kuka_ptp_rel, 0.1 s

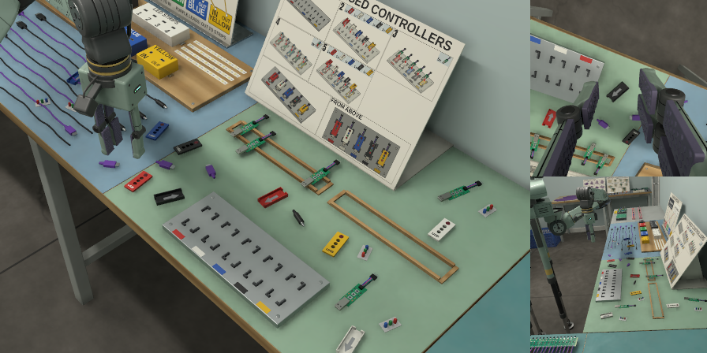R joints -7 107 61 124 59 103 57, 391 -294 216, 0 -1 -100, 4 100 -1, 38. Torso joints 605. Base. Camera -350 -854 1006, 66 28 -69, 39 -92 0

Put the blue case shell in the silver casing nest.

PTP_REL {A1 -5.13, A2 -0.66, A3 0.60, A4 1.38, A5 0.67, A6 -0.66, A7 4.25}
GRIP(36.4)
